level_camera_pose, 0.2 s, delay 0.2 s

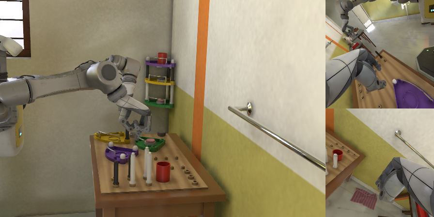R -71 383 1276, 0 100 0, 98 0 20, 0, tips 22 48 87, 19 51 134, 6 47 80, -11 43 72. L -165 437 1791, -1 100 -2, 7 2 100, 21, tips 14 -25 134, 16 -77 135, 7 -47 80, -11 -44 71. Base. Camera 663, 1 22 98, 100 -3 0
R482596569500600500598500520000t500500500i500500500m500500500r500500500 L459609698499600498507502600021t500500500i500500500m500500500r500500500 B500500500

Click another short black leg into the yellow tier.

Ri499501500m500500499 L459611666500600498506502600021t500501500i499500500
